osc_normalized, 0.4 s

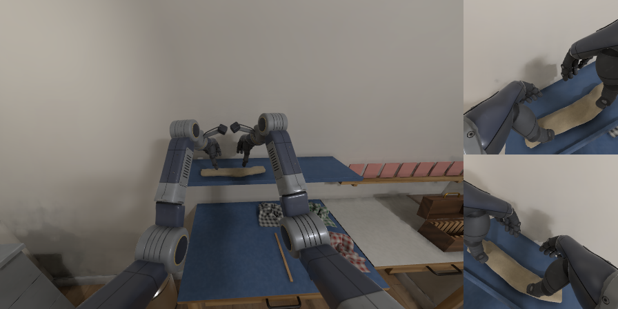R 710 -78 1180, 15 21 -97, 98 11 18, 75, tips 15 2 124, 21 92 125, 4 91 126, -13 92 122, -28 93 108. L 712 26 1169, 15 -29 -94, -98 6 -18, 75, tips 15 -2 124, 21 -92 126, 4 -92 125, -13 -92 122, -28 -94 107. Base. Head -3 26. Camera 127 -5 1477, 90 -5 -44, -5 -100 0

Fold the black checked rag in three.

[-0.037, -0.010, -0.004, 0.000, 0.000, 0.000, -0.37, -0.001, 0.032, 0.002, 0.000, -0.029, -0.003, 0.000, -0.034, 0.003, 0.001, -0.033, 0.003, 0.003, -0.022, 0.005, -0.033, 0.004, -0.005, 0.000, 0.000, 0.000, -0.37, 0.000, -0.037, 0.000, 0.000, 0.021, 0.001, 0.000, 0.033, 0.000, 0.000, 0.033, 0.000, -0.001, 0.046, 0.009, 0.000, 0.000, 0.000, 0.000, 0.000]
